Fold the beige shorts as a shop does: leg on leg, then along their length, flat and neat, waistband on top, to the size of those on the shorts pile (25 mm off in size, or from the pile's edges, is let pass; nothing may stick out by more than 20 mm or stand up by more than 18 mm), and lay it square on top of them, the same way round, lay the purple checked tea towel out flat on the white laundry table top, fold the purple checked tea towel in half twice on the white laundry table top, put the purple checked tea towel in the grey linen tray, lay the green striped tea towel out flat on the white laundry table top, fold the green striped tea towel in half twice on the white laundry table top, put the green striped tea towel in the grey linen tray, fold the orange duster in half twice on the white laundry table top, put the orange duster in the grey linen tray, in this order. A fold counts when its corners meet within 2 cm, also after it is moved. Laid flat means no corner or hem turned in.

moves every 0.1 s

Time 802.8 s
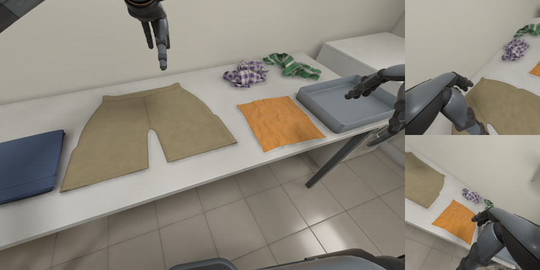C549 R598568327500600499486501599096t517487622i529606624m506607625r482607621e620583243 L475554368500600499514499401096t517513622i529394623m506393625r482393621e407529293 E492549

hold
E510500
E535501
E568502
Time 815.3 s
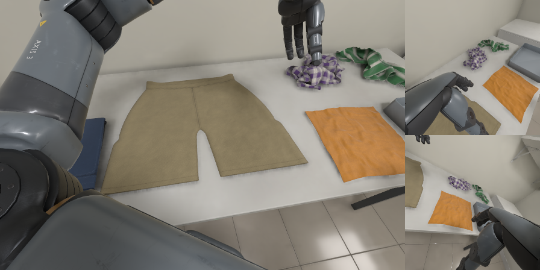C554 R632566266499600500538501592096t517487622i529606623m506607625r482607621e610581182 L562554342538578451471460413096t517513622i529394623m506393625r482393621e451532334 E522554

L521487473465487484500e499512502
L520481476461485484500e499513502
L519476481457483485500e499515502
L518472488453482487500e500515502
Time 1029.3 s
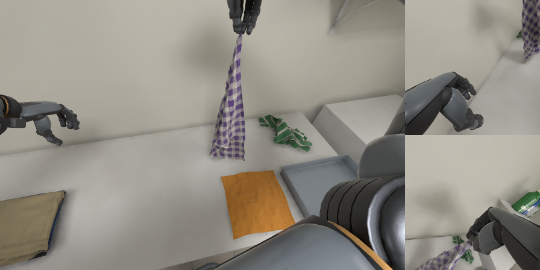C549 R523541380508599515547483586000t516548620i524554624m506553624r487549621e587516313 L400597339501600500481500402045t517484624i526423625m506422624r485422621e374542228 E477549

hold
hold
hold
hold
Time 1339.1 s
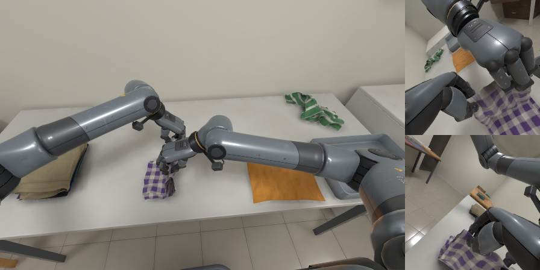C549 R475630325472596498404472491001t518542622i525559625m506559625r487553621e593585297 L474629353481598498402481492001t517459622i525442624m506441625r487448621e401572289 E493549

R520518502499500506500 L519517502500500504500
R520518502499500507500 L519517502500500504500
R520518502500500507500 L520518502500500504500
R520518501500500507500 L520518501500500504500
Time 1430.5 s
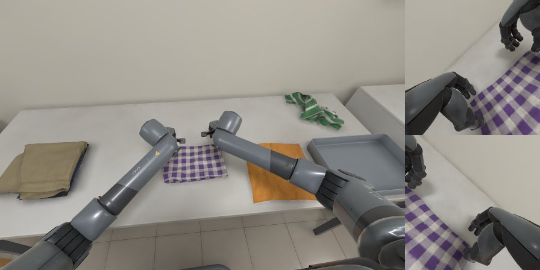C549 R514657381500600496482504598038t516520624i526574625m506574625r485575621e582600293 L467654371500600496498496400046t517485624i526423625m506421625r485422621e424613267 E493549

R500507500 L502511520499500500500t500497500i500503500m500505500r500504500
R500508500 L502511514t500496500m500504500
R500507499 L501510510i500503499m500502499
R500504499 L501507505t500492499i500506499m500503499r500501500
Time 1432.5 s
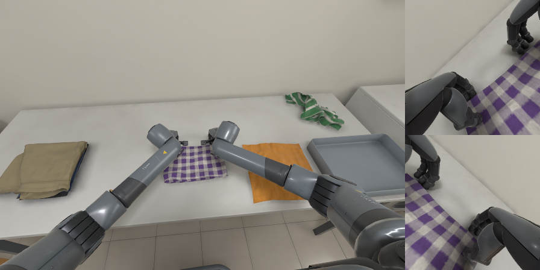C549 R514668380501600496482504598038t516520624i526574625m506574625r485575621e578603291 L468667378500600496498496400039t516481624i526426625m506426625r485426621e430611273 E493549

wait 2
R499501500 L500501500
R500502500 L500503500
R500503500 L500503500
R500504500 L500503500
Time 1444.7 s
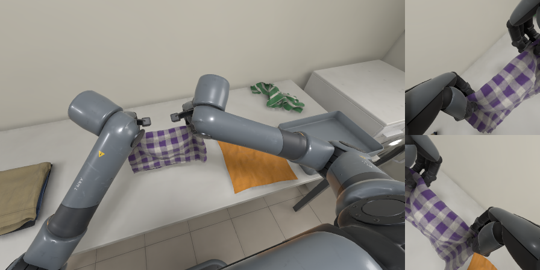C550 R501609352501600495469505595000t518542622i524558625m506557625r487552621e588591302 L456608344500600496511496401000t516457622i524443625m506443625r487450621e419611259 E486550

E589513
E553508
hold
hold
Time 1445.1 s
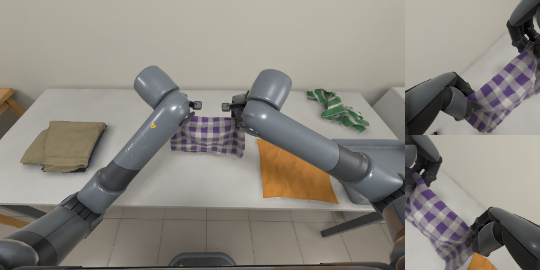C552 R529608349500600495493505600000t518542622i524558625m506557625r487552621e602591279 L484607352499600496486496401000t516457622i524443625m506443625r487450621e428611279 E500552

hold
hold
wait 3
B500500497
B500500491
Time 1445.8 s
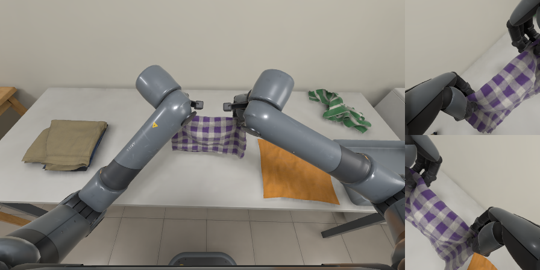C552 R530608349500600495494505600000t518542622i524558625m506557625r487552621e602591279 L484607352499600496486496401000t516457622i524443625m506443625r487450621e428611279 E500552

B500500484
B500500477
L502500500 B500500471
B500500466
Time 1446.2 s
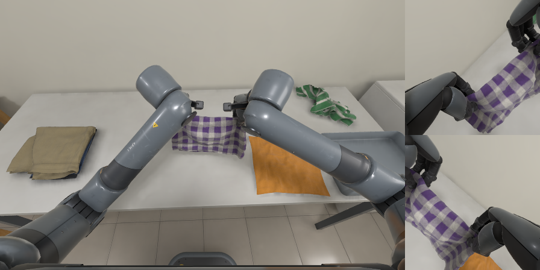C552 R530608349500600495494505600000t517542622i524558625m506557625r487552621e602591280 L485607352499600496486496401000t516457622i524443625m506443625r487450621e427611278 E500552

R501500500 B500500460
Li499517493 B500500455
B500500450
R501499499 B500500446
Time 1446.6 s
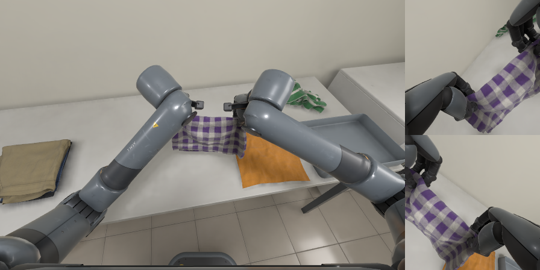C552 R530609349500600495494505600000t517542622i524558625m506557625r487552621e601591280 L485607352499600496486496401000t516457622i524443625m506443625r487450621e427611277 E500552

B500500441
B500500436
L501499499 B500500432
R501500500 B500500428
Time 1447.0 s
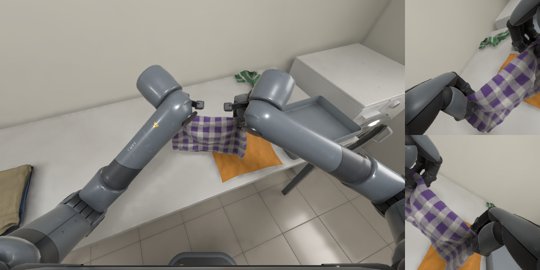C552 R530608349500600495494505600000t517542622i524558625m506557625r487552621e601591281 L485607352499600496486496401000t516457622i524443625m506443625r487450621e427611277 E500552

B500500425
L500500500 B500500422
B500500420
B500500418
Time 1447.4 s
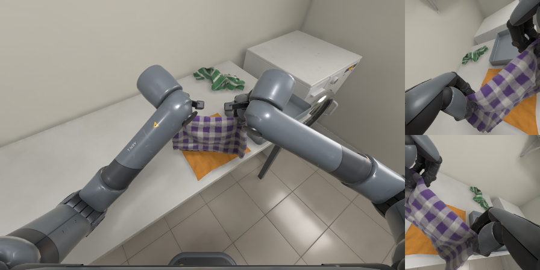C552 R531608349500600495494505600000t517542622i524558625m506557625r487552621e603591278 L485607352499600496486496401000t516457622i524443625m506443625r487450621e428611279 E500552

B500500416
R500500499 B500500415
B500500415
B500500415
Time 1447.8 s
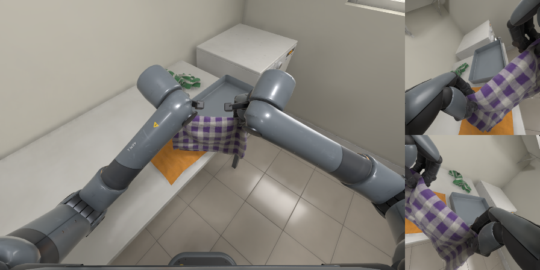C552 R531609349500600495494505600000t517542622i524558625m506557625r487552621e601591281 L485607352499600496486496401000t516457622i524443625m506443625r487450621e426611277 E500552

B500500416
B500500417
B500500419
B500500420
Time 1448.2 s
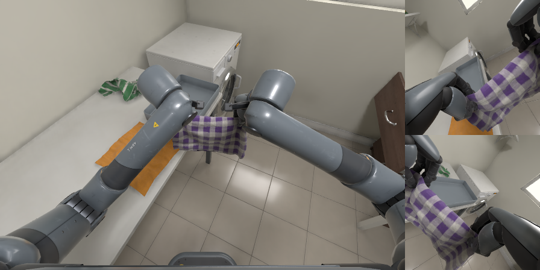C552 R531609349500600495494505600000t517542622i524558625m506557625r487552621e601591281 L485607352499600496486496401000t516457622i524443625m506443625r487450621e427611277 E500552

B500500423
B500500425
B500500429
B500500433
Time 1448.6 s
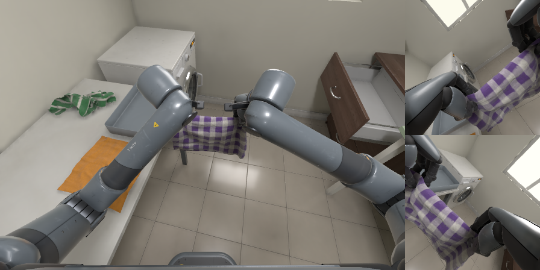C552 R531609349500600495494505600000t517542622i524558625m506557625r487552621e601591280 L485607352499600496486496401000t516457622i524443625m506443625r487450621e427611277 E500552

B500500436
Lm500510495 B500500441
B500500446
R499499500 B500500451
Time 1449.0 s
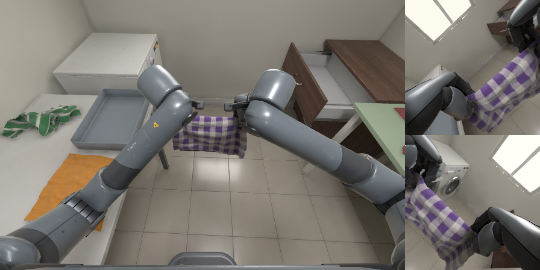C552 R531609349500600495494505600000t517542622i524558625m506557625r487552621e602591280 L485607352499600496486496401000t516457622i524443625m506443625r487450621e427611278 E500552

B500500456
B500500462
B500500468
R499500500 B500500474
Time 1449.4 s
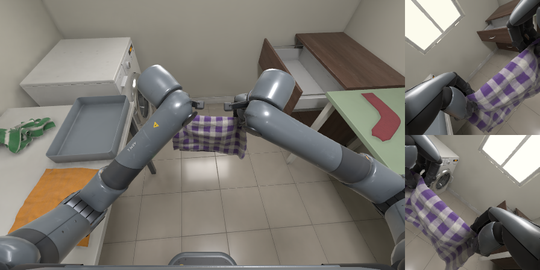C552 R530608349500600495494505600000t517542622i524558625m506557625r487552621e602591279 L485607352499600496486496401000t516457622i524443625m506443625r487450621e428611278 E500552

L499500500 B500500480
L498500500 B500500486
R498500500 B500500492
B501500497
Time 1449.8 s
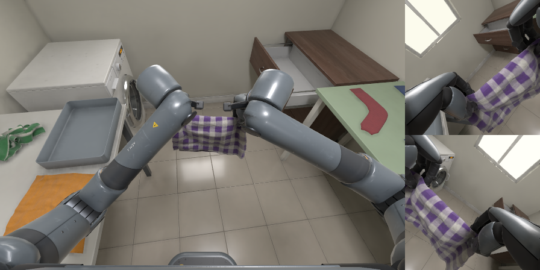C552 R530609349500600495494505600000t517542622i524558625m506557625r487552621e602591278 L485607352499600496486496401000t516457622i524443625m506443625r487450621e428611279 E500552

B505500500
B510500500
L500500501 B516500501
R501501502 B523500500
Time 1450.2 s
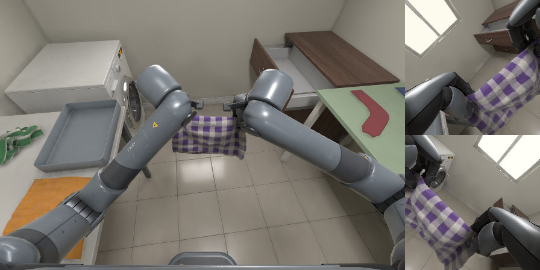C552 R530608349500600495494505600000t517542622i524558625m506557625r487552621e602591279 L485607352499600497486496401000t516457622i524443625m506443625r487450621e428611280 E500552

B529500500
B534500500
B539500500
B544500500
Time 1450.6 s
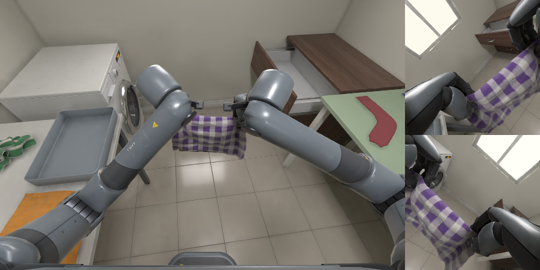C552 R530608349500600495494505600000t517542622i524558625m506557625r487552621e602591276 L485607352499600496486496401000t516457622i524443625m506443625r487450621e428611277 E500552

B549500500
B553500500
B557500500
B559500500
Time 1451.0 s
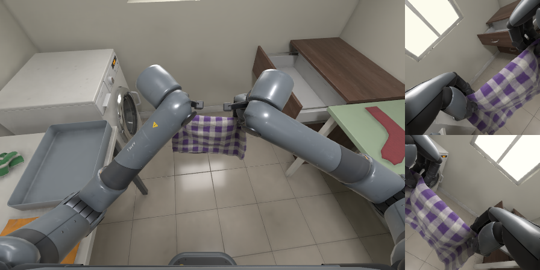C552 R530609349500600495494505600000t517542622i524558625m506557625r487552621e602591275 L485607352499600496486496401000t516457622i524443625m506443625r487450621e428611276 E500552

B564500500
B566500500
B568500500
B570500500
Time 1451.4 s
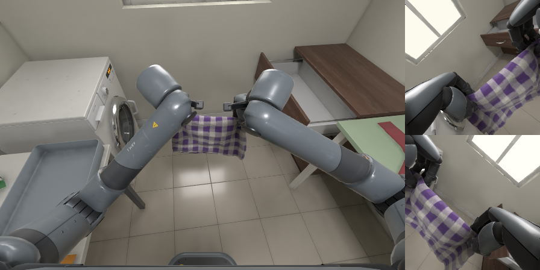C552 R530608349500600495494505600000t517542622i524558625m506557625r487552621e602591274 L485607352499600496486496401000t516457622i524443625m506443625r487450621e428611275 E500552

B571500500
B571500499
B571500499
B571500500
